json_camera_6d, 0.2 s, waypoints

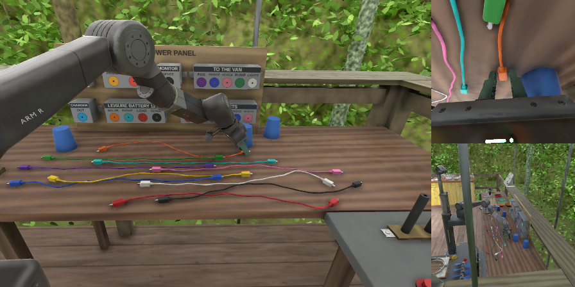R 112 26 880, 47 66 58, -40 -43 81, 24. Base. Camera 443, 2 -89 -46
{"arm": {"position": [0.112, 0.026, 0.880], "rotation": [-0.787, 0.614, -0.068, -0.403, -0.427, 0.810], "gripper": 0.024}, "base": [0.000, 0.000, 0.000]}

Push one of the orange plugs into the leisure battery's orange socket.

{"arm": {"position": [0.112, 0.026, 0.880], "rotation": [-0.787, 0.613, -0.068, -0.403, -0.427, 0.810], "gripper": 0.000}, "base": [0.000, 0.000, 0.000]}
